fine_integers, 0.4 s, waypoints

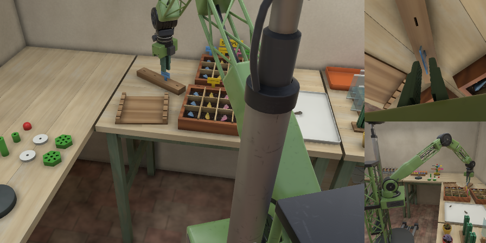R 995 119 75, 0 0 -100, 59 -81 0, 16. Base. Camera -363 368 831, 78 -19 -60, -23 -97 1
99482,11877,7488,29840,9755,-52,1600,0,0,0

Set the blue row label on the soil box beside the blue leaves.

99444,11935,5395,29838,9762,-45,1600,1,2,0
